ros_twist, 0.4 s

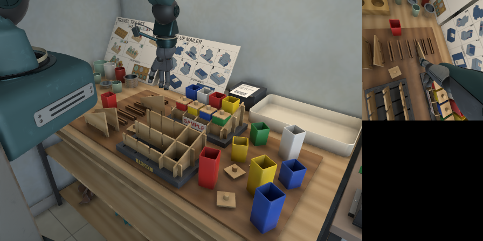R 499 -37 164, -58 -16 -80, 77 21 -61, 0, tips 64 96 80, 22 68 98, 5 70 104. Base. Camera -184 -377 498, 80 32 -51, 37 -93 0

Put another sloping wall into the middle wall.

twist: {linear: {x: 0.138, y: 0.127, z: -0.048}, angular: {x: 0.00, y: -0.01, z: -1.09}}
gripper: {position: 0.000}
thumb: {thumb_x: 0.000, thumb_y: 0.000, thumb_z: 0.000}
index: {index_x: 0.000, index_y: 0.000, index_z: 0.000}
middle: {middle_x: 0.000, middle_y: 0.000, middle_z: 0.000}
cmd_vel: {linear: {x: 0.000, y: 0.000}, angular: {z: 0.000}}
